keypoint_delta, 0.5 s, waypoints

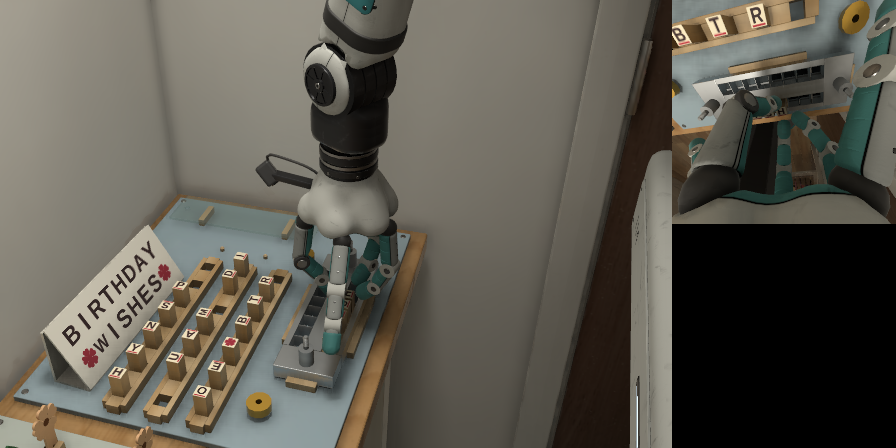R 12 544 675, 0 100 0, 99 0 16, 21, tips 0 -18 147, 111 -36 131, 11 14 147, -11 15 147, -112 -37 129. Base. Camera 597, 0 57 82, 100 0 0

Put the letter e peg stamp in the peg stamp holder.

R462469468510501485488501514t500500500i501500499m500500500r500500500l500500500 B500500500
